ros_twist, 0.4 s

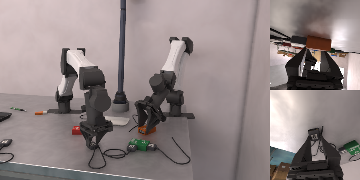R 447 -50 20, 8 9 -99, -65 76 1, 33. L 304 140 17, 54 -54 -65, 71 70 1, 44. Camera 1211 153 411, -97 -6 -24, -6 100 1

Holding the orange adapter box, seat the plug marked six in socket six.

right_twist: {linear: {x: -0.007, y: -0.023, z: 0.001}, angular: {x: 0.01, y: 0.01, z: -0.43}}
right_gripper: {position: 0.023}
left_twist: {linear: {x: 0.000, y: 0.000, z: 0.000}, angular: {x: 0.00, y: 0.00, z: 0.00}}
left_gripper: {position: 0.034}
